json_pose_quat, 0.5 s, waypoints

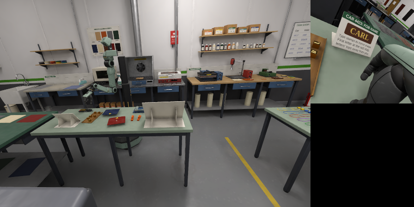R 383 383 123, 8 15 -99, 67 72 16, 31, tips 19 22 149, 20 91 150, 8 52 89, -13 49 80. Base. Camera -247 2131 730, -15 -91 -38, -98 18 -6
{"arm": {"position": [0.383, 0.383, 0.123], "rotation": [0.011, 0.362, 0.928, 0.084], "gripper": 0.031, "thumb": [0.019, 0.022, 0.149], "index": [0.020, 0.091, 0.150], "middle": [0.008, 0.052, 0.089], "ring": [-0.013, 0.049, 0.080]}, "base": [0.000, 0.000, 0.000]}

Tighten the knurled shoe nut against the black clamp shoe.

{"arm": {"position": [0.334, 0.439, 0.157], "rotation": [0.042, 0.263, 0.941, 0.207], "thumb": [0.020, 0.021, 0.149]}}
